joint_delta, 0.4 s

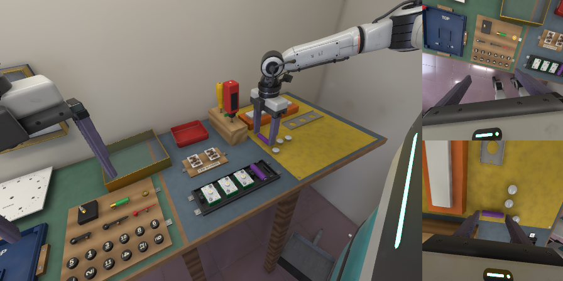R joints 79 69 -96 97 -96 74 -39, 440 -402 30, 1 0 -100, -93 38 0, 76. L joints 109 34 -96 93 -75 93 -122, 478 156 243, 0 0 -100, 0 -100 0, 128. Torso joints 391. Base. Camera 179 126 474, 56 -55 -62, -74 -66 -9

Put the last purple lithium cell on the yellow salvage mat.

R524510517565502543552500
